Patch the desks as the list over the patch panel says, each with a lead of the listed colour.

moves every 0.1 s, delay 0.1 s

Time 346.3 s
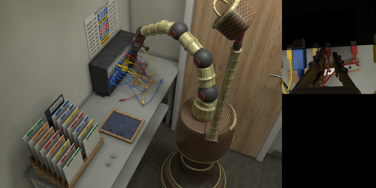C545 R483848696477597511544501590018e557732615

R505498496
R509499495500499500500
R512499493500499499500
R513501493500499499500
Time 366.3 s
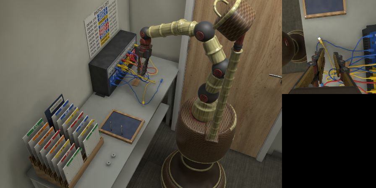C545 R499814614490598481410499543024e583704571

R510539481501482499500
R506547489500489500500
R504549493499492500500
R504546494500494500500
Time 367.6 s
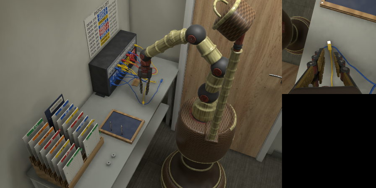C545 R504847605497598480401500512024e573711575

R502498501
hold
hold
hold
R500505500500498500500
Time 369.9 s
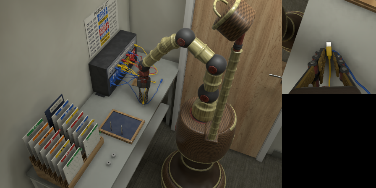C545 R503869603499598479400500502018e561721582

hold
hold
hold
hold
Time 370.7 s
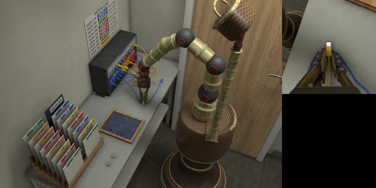C545 R503869603499598479400500502012e561721582

R502483500500501500500
R504470501500505500500
R507460501500510500500
R512452503500517500500
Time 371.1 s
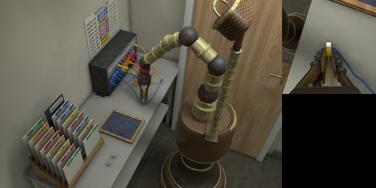C545 R504860604498598479400499508012e565717580

R516449504500524499500
R518448506500529499500
R519449509500531499500
R518454516499531499500
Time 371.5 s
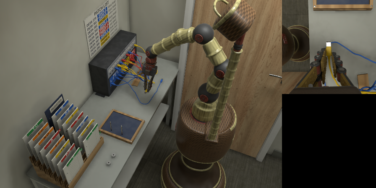C545 R510838606490598482410499544012e582707571

R516459524499530499500
R513464534500528499500
R512468542500526499500
R511470546500525499500
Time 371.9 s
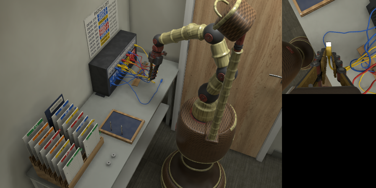C545 R516821618484598487437500578012e594702564

R511471546501525499500
R510473546501525499500
R507475546501524499500
R500481547500524499500
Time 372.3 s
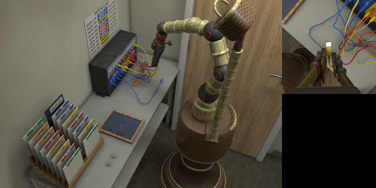C545 R521810638481598493470501596012e594701566

R493487549501524500500
R488494550501524500500
R484497550501524500500
R482499550501523500500
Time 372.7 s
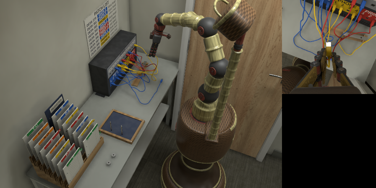C545 R517805659481598500506501600012e588702577

R481500549501522500500
R477504545500519499500
R473509540500514497500
R468518533500508497500
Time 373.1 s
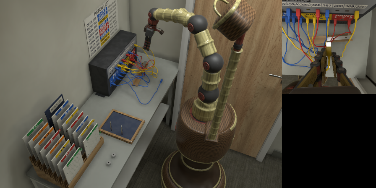C545 R507807681484599504536502593012e577707593

R466525526500503497500
R469529519500501498500
R473529514
R481522508
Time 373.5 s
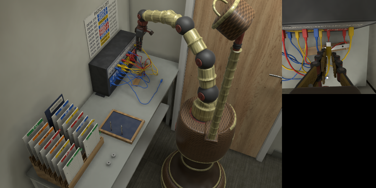C545 R493819692490599503542501591012e563718608

R489513503
R495504500
R499500499
Re496511503
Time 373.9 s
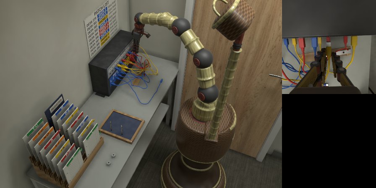C545 R489824694489599504541501591012e559723612

hold
hold
R497497499
R494497500501500502500
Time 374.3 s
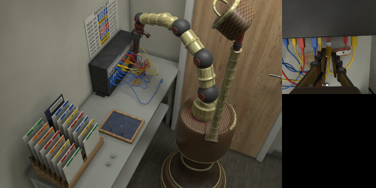C545 R488824694489599504541501591012e559724612

R494498501
R496498501
R497498501
R497498501
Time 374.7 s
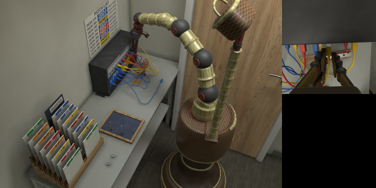C545 R485824695487599505541501591012e558725612

R497499500
R497499501
hold
hold
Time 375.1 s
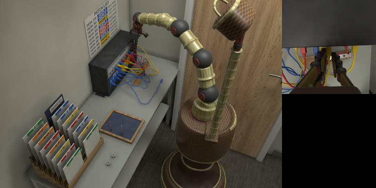C545 R485824695488599504541501591012e557726613

hold
R498498501
R496498501
R495497502
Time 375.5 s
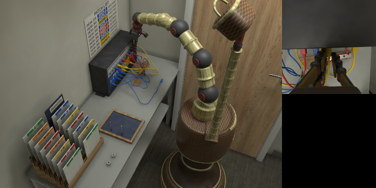C545 R484824696488599504541501591012e556726614

R493497503
R491497504
R490497505
R491497504
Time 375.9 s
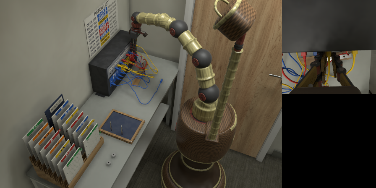C545 R483824696489599503541501591013e555728615

hold
R496497502
R498498500
R499498500
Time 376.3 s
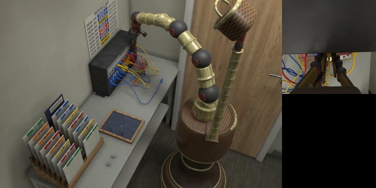C545 R483824696489599504541501591012e554728616

R500498499
hold
hold
hold
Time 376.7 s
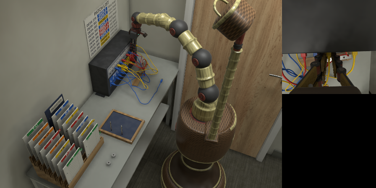C545 R483824696488599504541501591012e555727614

hold
R500498499500500501511
hold
hold
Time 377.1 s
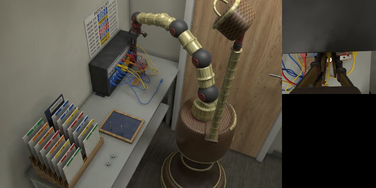C545 R483824696488599504541501591012e555727614

R500498500501500500500
hold
hold
R503493497
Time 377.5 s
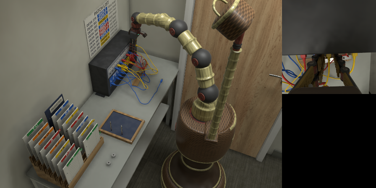C545 R482824697488599505541501591024e555727614

R505488496
R511481493500502500500
R519475488500505500500
R529473482500512501500
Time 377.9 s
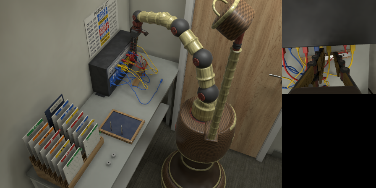C545 R485819695488599505543501590024e558724612

R537478474501521501500
R542487468501529501500
R543494464501536501500
R544498464501539501500
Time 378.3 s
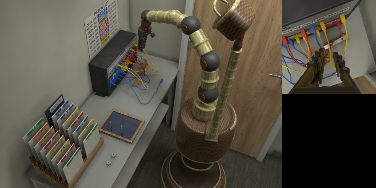C545 R502811683489599511572500569024e570712598

R544499464501540500500
R544500464500540500500
R543501464501539500500
R539507468501535499500
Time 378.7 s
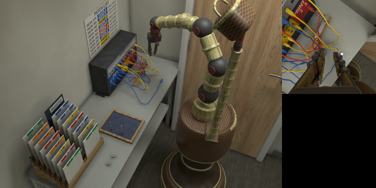C545 R521812668496598518599501516024e583705581

R532517474500529499500
R523531481500521499500
R514543489500514499500
R509548492500509499500
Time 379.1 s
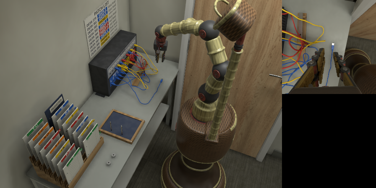C545 R533822658504598520597500477024e589704573

R507547494500506500500
R506538495500504500500
R505524496500503500500
R503511498
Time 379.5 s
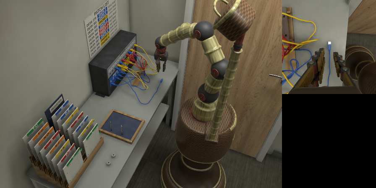C545 R536841656507598519595499468024e584708578

R502504498
hold
R500498499
hold
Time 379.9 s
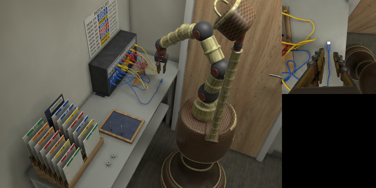C545 R537843656507598519595499468024e583709580

hold
R501506499
R501515500
R501528500
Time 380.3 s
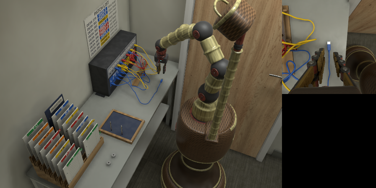C545 R537846656507598519595499468024e583709580

R501537501
R502540500
R501535500500499501500
R501528499
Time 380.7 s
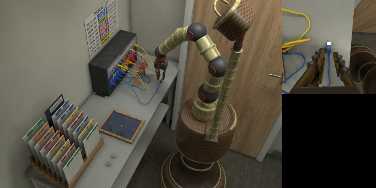C545 R537860656508598519595499467024e577715588

R501520498
R501511499
R501505498
hold
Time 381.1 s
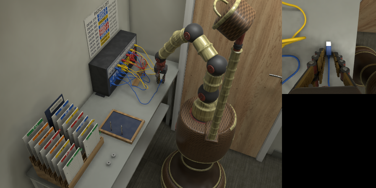C545 R537870656507598519595500468023e574720592

hold
R501500499500500500476
hold
hold
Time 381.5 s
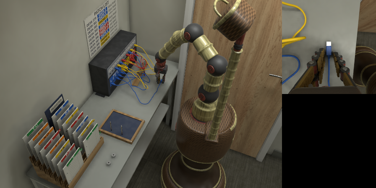C545 R537870656506598519595500468023e574720592

hold
hold
hold
hold
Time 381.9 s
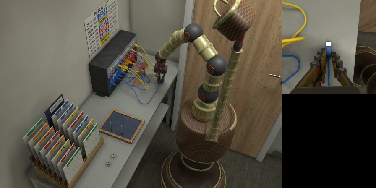C545 R537870656506598519595500468013e574720592

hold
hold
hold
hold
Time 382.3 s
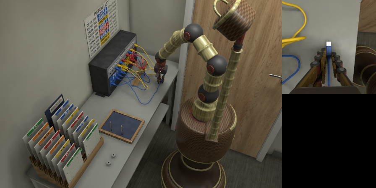C545 R537870656506598519595500468013e574720592

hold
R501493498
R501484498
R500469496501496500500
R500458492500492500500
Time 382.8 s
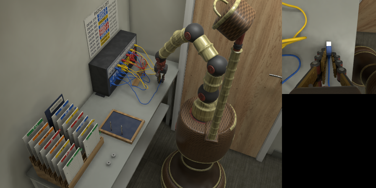C545 R537868656506598519595500468012e575719591

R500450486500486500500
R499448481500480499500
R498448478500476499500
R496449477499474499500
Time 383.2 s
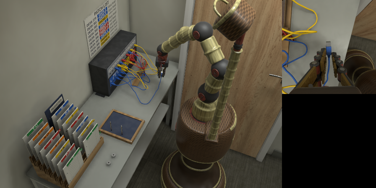C545 R536848651502598521599500489014e585709577

R491453474499475499500
R484459471499476500500
R476466468499477500500
R470470466499478500500
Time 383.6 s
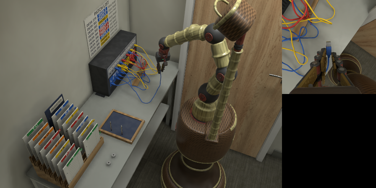C545 R532828640495598521597500526013e596702563

R466473465499479500500
R465474464499479500500
R464476466499479500500
R462479470499479501500
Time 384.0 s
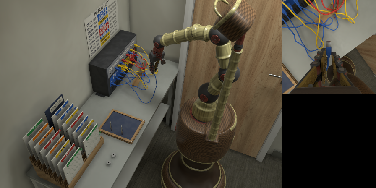C545 R518816625489598518584499555013e601700557

R456485478498480501500
R451490485498480501500
R447494491499480500500
R445497494500481501500
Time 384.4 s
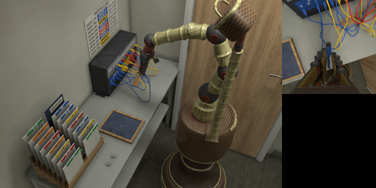C545 R499809614485598513563500577013e594699560

R446500499500484501500
R448502504500487502500
R451509511500492502500
R456517515500496502500
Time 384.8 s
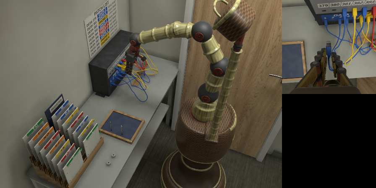C545 R476810614482598509543500590012e577702568

R463524516
R470526515
R480521511
R488514506
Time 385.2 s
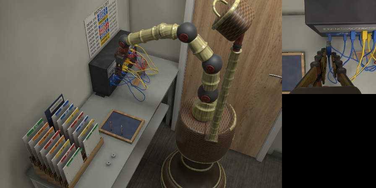C545 R459819620481598508539500592012e560709575

R496506502
Re495511502
hold
R500498500
